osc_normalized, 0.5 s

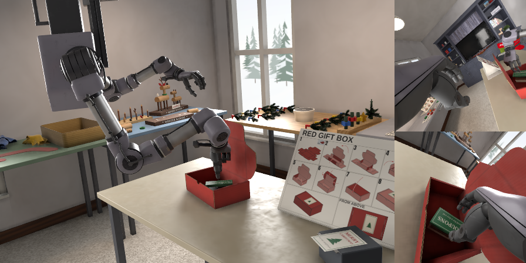R 479 -131 868, 3 4 -100, 27 96 5, 56, tips 15 9 124, 23 80 125, 5 80 126, -12 43 55, -28 40 51. L 527 315 1128, 33 -49 -81, -45 67 -59, 45, tips 15 -17 124, 23 -77 125, 5 -77 125, -11 -40 66, -27 -37 59. Base. Camera 132 -1487 1366, 20 95 -23, 97 -22 -9

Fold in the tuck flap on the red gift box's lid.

[-0.101, -0.395, 0.242, 0.476, -0.142, -0.110, -0.56, 0.000, -0.037, 0.000, 0.008, 0.059, 0.000, 0.000, 0.057, 0.000, 0.001, -0.016, 0.057, 0.001, -0.014, 0.047, 0.000, 0.000, 0.000, 0.000, 0.000, 0.000, 0.06, 0.000, 0.000, 0.000, 0.000, 0.000, 0.000, 0.000, 0.000, 0.000, 0.000, 0.000, 0.000, 0.000, 0.000, 0.000, 0.000, 0.000, 0.000]
